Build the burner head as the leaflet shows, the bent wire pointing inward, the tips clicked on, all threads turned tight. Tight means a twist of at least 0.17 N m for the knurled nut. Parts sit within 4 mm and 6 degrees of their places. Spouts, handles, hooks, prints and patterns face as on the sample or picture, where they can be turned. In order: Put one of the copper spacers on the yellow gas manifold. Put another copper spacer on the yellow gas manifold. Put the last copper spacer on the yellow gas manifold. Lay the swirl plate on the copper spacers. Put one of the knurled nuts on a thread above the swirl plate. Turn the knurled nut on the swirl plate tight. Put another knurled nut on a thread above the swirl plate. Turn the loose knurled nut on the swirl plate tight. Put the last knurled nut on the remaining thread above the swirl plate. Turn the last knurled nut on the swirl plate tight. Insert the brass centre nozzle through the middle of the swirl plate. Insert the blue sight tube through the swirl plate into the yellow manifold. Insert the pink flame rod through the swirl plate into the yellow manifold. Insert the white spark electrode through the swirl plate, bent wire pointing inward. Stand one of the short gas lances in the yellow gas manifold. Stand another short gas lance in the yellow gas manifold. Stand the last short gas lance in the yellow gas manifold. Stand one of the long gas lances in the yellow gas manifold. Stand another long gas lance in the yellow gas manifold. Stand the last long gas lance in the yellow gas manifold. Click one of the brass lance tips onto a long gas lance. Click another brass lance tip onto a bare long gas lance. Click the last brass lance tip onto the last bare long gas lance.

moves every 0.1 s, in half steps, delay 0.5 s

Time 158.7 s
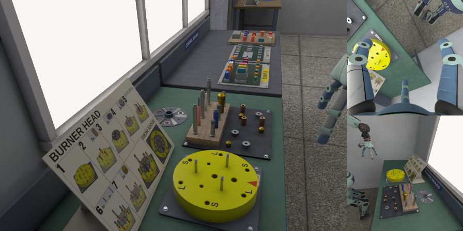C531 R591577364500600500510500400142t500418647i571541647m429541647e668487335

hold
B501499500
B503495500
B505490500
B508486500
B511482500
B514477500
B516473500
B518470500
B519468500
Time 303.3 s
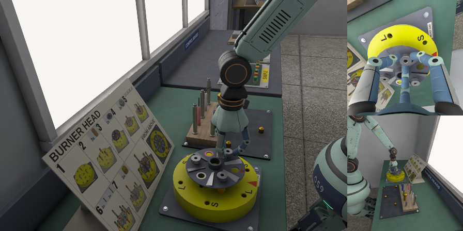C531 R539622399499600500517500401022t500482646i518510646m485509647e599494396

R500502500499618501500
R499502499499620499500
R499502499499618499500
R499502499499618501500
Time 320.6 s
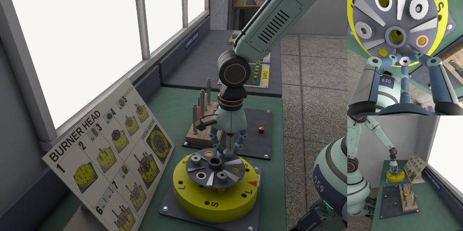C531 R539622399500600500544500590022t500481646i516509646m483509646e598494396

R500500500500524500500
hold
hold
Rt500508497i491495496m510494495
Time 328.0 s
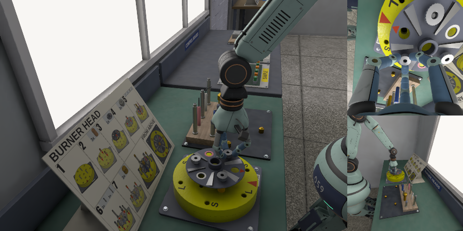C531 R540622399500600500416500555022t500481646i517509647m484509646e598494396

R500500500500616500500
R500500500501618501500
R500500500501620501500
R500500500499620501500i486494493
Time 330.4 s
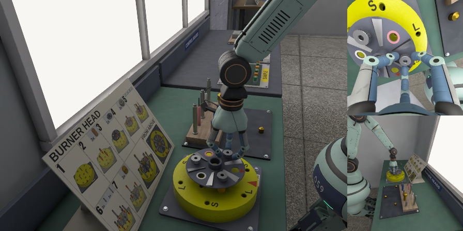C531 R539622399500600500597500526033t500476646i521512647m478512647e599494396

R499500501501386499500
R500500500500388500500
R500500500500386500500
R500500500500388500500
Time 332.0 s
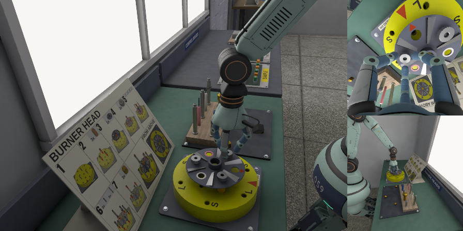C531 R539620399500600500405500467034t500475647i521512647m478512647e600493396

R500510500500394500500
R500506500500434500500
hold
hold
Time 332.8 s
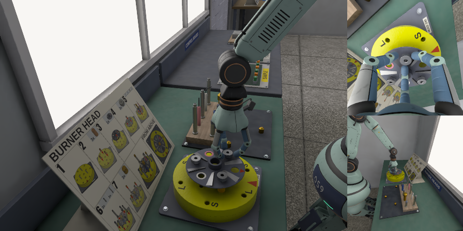C531 R539622400500600500522500402033t500475647i521512647m479511646e599494396

Rt500506500i499500500m505497500
Rt500502499i498499499m502499499
R500500500500498500500t500505497i492496496m507496496
Rt500508496i488493494m511494494
Rt500508496
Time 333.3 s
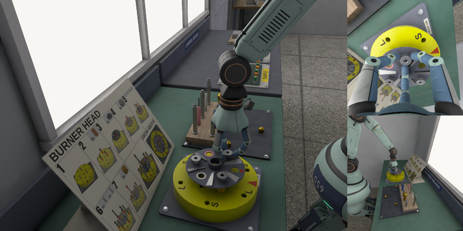C531 R539622399500600500522500402026t500480647i518511647m482511647e599494396

R500500500500508500500
R500500500500548500500
R500500500500588500500
R500500500500608500500t500508497
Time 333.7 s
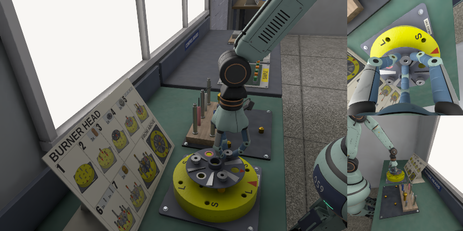C531 R539622399500600500523500403023t500482647i517510646m483510647e598494396

R500500500500612500500t500509496i487494494m512493494
R500500500500610500500t500510495i486493493m513492493
R499500499500614500500t500511495i485493493
R499500499500612500500
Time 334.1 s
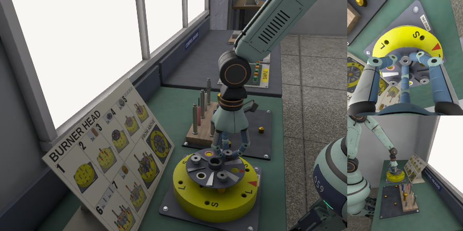C531 R539622399500600500489500401022t500482646i517509646m484510646e598494396

R500498500499610501500
R499498501499610501500
R497500500500612500500
R497500500500610500500
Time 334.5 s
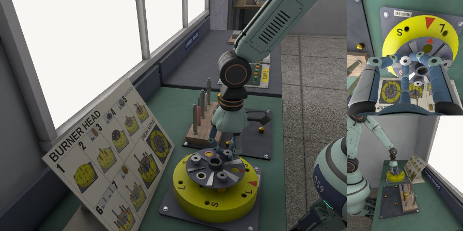C531 R540622399500600500419500442022t500482646i517509646m484509646e598494396

R497500500500612500500
R499500501499612501500
R499500501500604503500
R499498501501566501500
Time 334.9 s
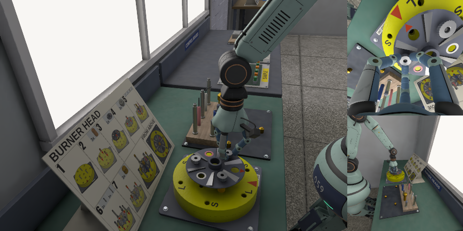C531 R540622399500600500405500531022t500482646i517509646m484510646e598494396

hold
hold
hold
Rt500519490i476489486m522486486
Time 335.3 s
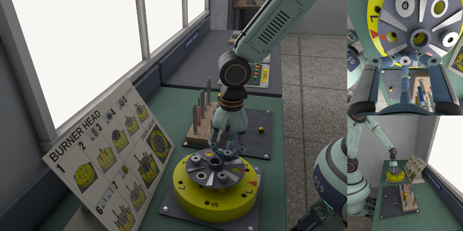C531 R540622399500600500454500589022t500482646i517509646m484509646e598494396

Rt500528483i466483475m532480475
R499500501500510500500t500530481i464482472m534479472
R499498501500526500500
R499498501500528500500t500529482m533480473
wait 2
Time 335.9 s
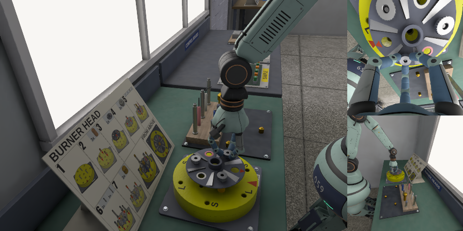C531 R540622399500600500458500591020t500482646i517508646m485509646e598494396

hold
R499498501500518500500
R499498501500532500500
R497498503500522500500
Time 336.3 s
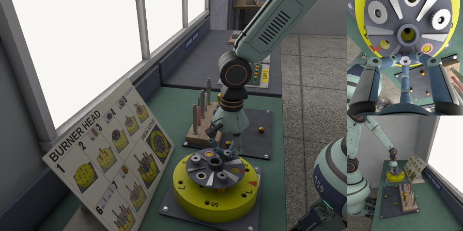C531 R540622399500600500473500596020t500482646i517508646m485510646e598494396

R497498503500508500500i463484472m532478473
hold
hold
R499498501499518501500
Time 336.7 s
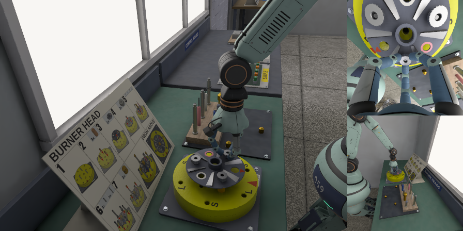C531 R540622399500600500486500599020t500482646i517507646m486510646e598494396

R499498501500532503500
R499498501501524501500
hold
R497498503500502500500i463485472m531477473
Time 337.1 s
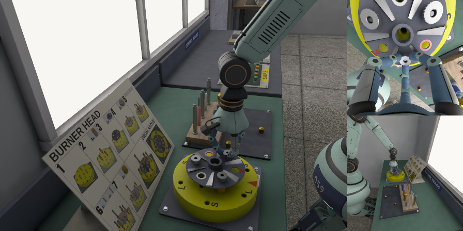C531 R540622399501600500488500599020t500482646i517508646m485510646e598494396

hold
R497498503500504500500
R497498503500518500500
R499498501500530500500
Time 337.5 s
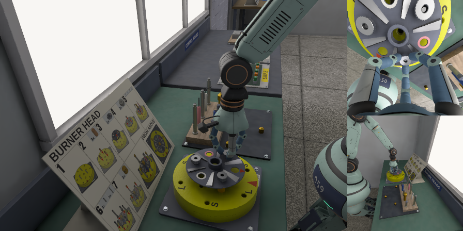C531 R540622399500600500503500600020t500482646i517508646m486510646e598494396

R499498501500522500500
R497498503500510500500
Rt501529482i462486472m530476473
hold
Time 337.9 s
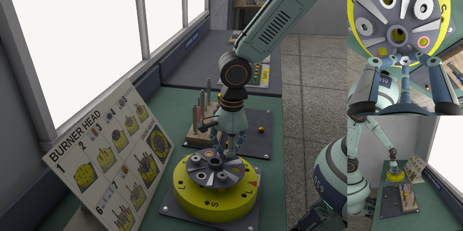C531 R540622399500600500509500600020t500482646i517508646m485510646e598494396

R497498503500502500500
R499498501500518500500
R499498501501532501500
R497498503501524501500
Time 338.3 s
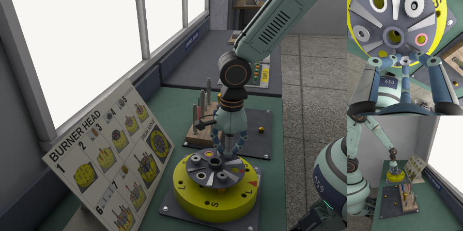C531 R540622399500600500519500598020t500482646i517508646m486510646e598494396

hold
Rt501529482i461488472m530475473
hold
Rt501522487i470487480m524480481
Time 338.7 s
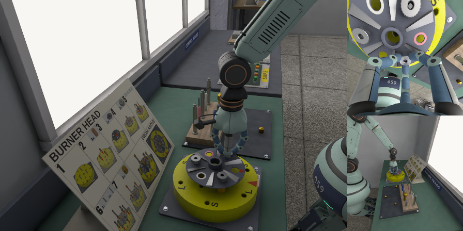C531 R540622399500600500530500595020t500482646i517508646m485510646e598494395

Rt500508496i488496495m509493495
Rt500499500i501500500m499501500
Rt500497500i502502500m497502500
Rt500496500i504503500m496502500
Rt500493500i506506500m492503500
R500500500t500493500i505505500m493503500
Rt500496500i503504500m495501500
R501498501
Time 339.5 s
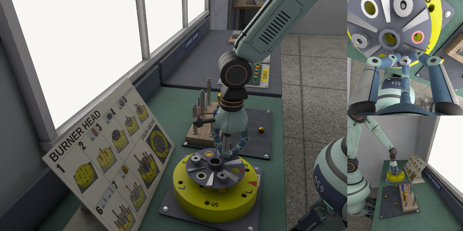C531 R540622399500600500534500594024t500480646i519507646m484511646e598494396

R501486504500502500500m500499500
R502472514500504500500
R503464541500508500500
R506462571500510500500
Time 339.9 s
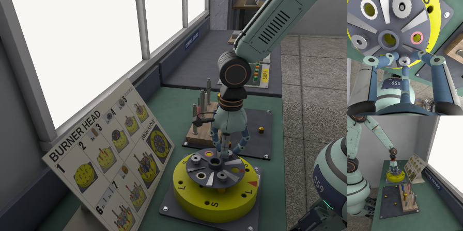C531 R539622399500600501534500594038t500473646i524512646m477514646e598494396

R508468591500512500500
R508474602500514500500
R508484605500514500500
R509488606501514499500
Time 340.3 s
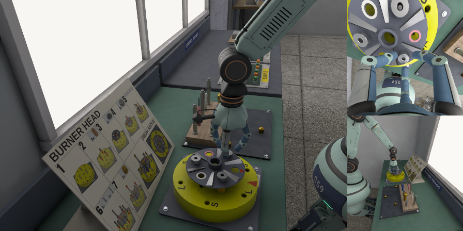C531 R540618402500600501536500593039t500472646i524513646m476514646e602493396

R509490606501514499500
R508492605501514499500
R508494608501514499500
R508494608503514500500
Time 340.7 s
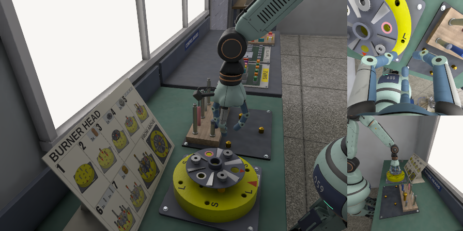C531 R542611425499600499546501589039t500472646i524513646m476513646e605492401

R509494606503514500500
R508496602501514499500
R507500601501514499500
R507506598503512500500
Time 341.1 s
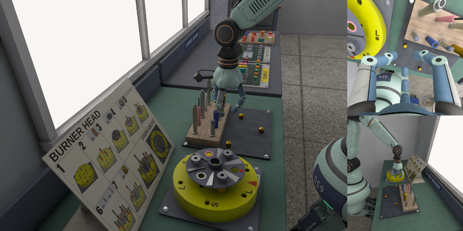C531 R544609445500600499554501584039t500472646i524513646m476513646e602494409

R507514592501512501500
R507520578501512501500
R504526551501508499500
R501526527501504499500
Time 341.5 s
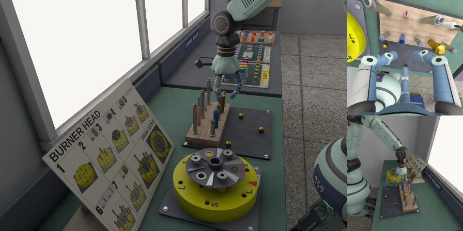C531 R546608468500600499563500578039t500472646i524513646m476513646e598498419

R500516508
R501504501501502501500
hold
R500500500
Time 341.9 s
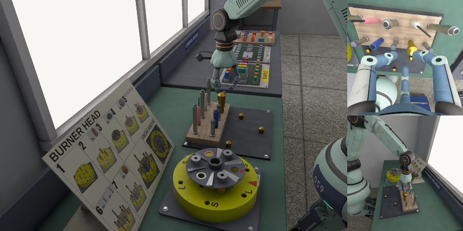C531 R548612487500600499570501572039t500473646i524513646m476513646e594503430

R499502499t500495500i504503500m496503500
R499510499
R500520500
R500530500
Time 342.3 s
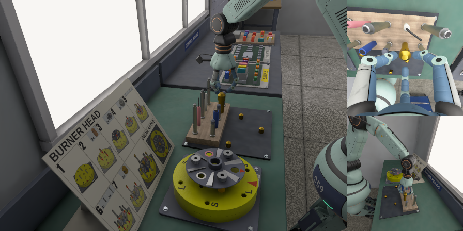C531 R548615489500600500571500570039t500472646i524513646m476513646e594504431

R500536500
R500532500
R500522500
R500512500
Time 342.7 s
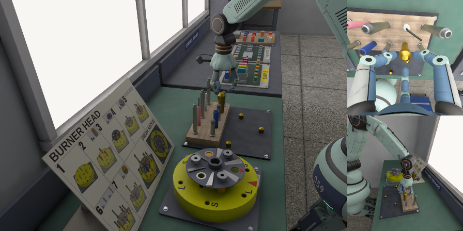C531 R548616489500600500571500570047t500468646i527515646m473516646e593505432

hold
hold
Rt500505500i495498500m505497500
Rt500504499i497498499m503498499
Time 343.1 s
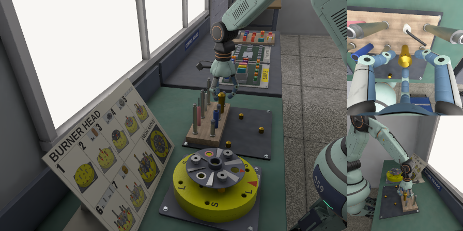C531 R548623489500600500571500570049t500468646i528516646m472516646e591507434

Rt500512496i484491494m516491494
Rt500504500i496498500m504498500
hold
Ri501500501m499500501
Rt500513495i483490492m517490492
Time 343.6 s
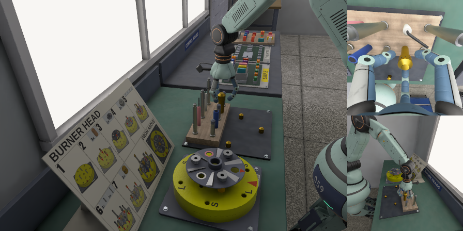C531 R548624489500600500571500570045t500470646i527515646m474515646e591507434

Rt500525487i469482480m531482480
Rt500528484i466481475m534481475
Ri468482476
R500496500
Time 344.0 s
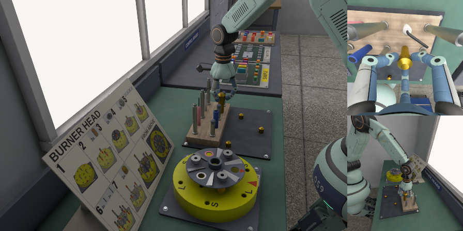C531 R548624489500600500571500570033t500475646i521512646m479512646e591507434

R500482500
R500468500
R501456499
R500444497
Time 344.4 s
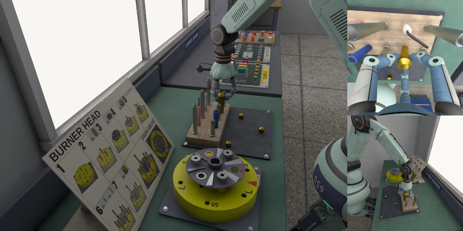C531 R548624489500600500571500570025t500479645i517510644m482509644e591507434

R497428491
R496416481
R494412459
R489418439
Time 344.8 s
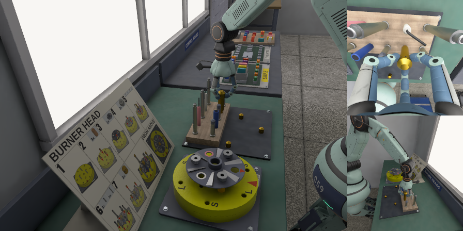C531 R548619489500600500571500570025t500479644i517510644m482509644e593505432

R486436420
R483450406
R483466400
R482478396
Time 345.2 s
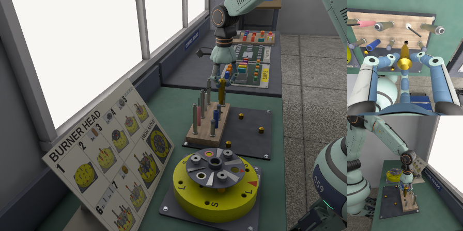C531 R547603486500600500571500570025t500479644i517510644m482509644e598499424

R481488395
R481494395
R481496395
R482498393
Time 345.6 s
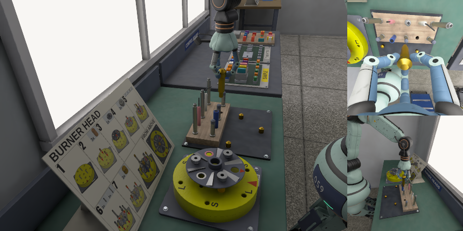C531 R544590468500600501571500571025t500479644i517510644m482509644e605493411

R481498395t500525486i469481477m533483476
R481496395
R481500395
R481502398
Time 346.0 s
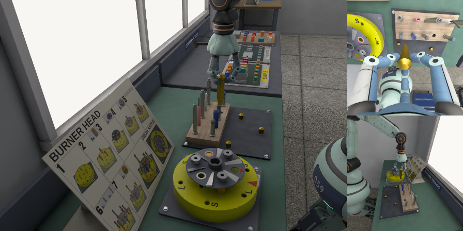C531 R539587445500600501571500571025t500479644i517510644m482509644e610490402

R481506400
R479510402
R482518410
R484526422
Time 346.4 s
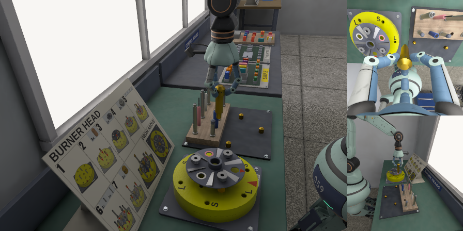C531 R535587421500600501571499571025t500479644i517510644m483509644e613489397

R490530449
R494528473
R497518491
hold
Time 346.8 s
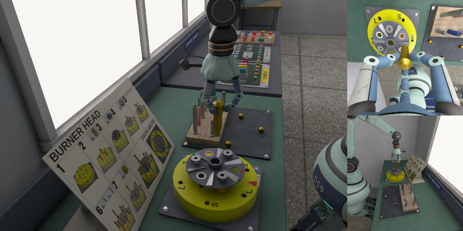C531 R531589400500600501571499571025t500479644i517510644m483509644e610490395

hold
hold
R503504500499500501500
R504510502
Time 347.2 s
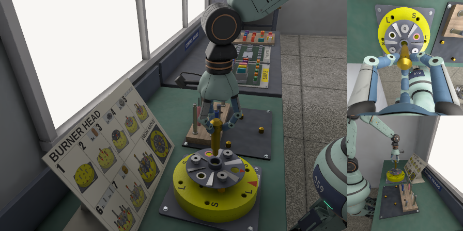C531 R529595390500600501571499571025t500479644i517510644m483509644e606491393

R504514502
R500516500
R500520500i469481476m533484475
R500524500
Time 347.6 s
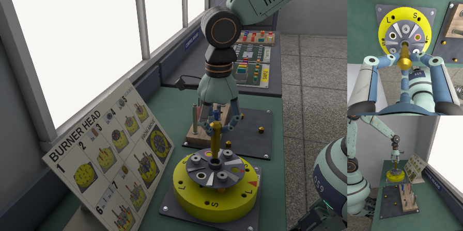C531 R529595390500600500571500570025t500479644i517510644m483509644e607491393

R500528500
R500532500
R500534500
R500532500
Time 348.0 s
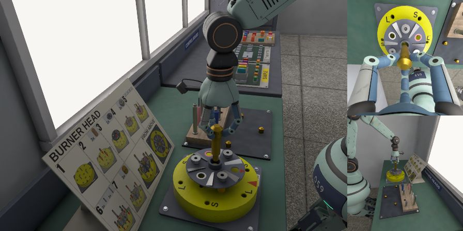C531 R530599390500600500571501570025t500479644i517510644m483509644e605491393

R500532500
R500532500
R500534500
R500532500
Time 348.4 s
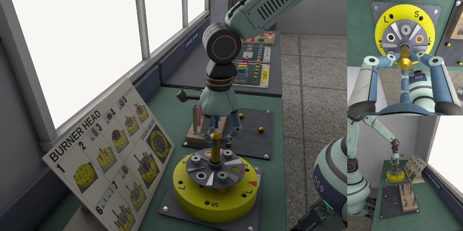C531 R530605390500600500571501570024t500479644i517509644m483510644e602493393

R500528500
R503528500
R501526499
R500524500500500500500
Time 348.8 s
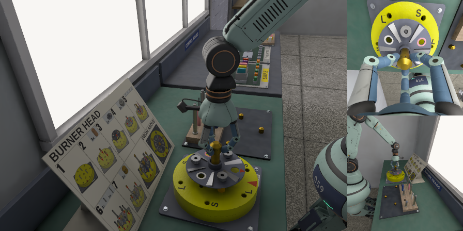C531 R530613390500600500571500570024t500479644i517509644m483510644e597495393

R501512501
R501502501i468482477m531482477
hold
hold
